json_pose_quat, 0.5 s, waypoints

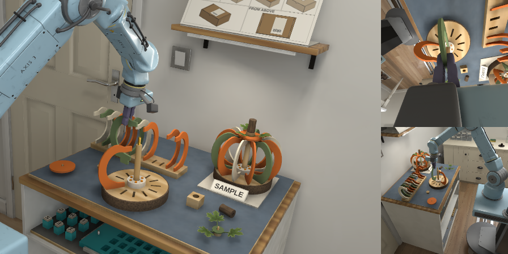R 577 -48 233, 1 17 -99, 100 -5 0, 5. Base. Camera -264 -664 610, 85 41 -34, 47 -87 12
{"arm": {"position": [0.577, -0.048, 0.233], "rotation": [0.058, -0.721, -0.688, -0.060], "gripper": 0.005}, "base": [0.000, 0.000, 0.000]}

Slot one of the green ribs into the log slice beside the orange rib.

{"arm": {"position": [0.540, -0.052, 0.198], "rotation": [0.073, -0.500, -0.862, -0.041], "gripper": 0.000}}
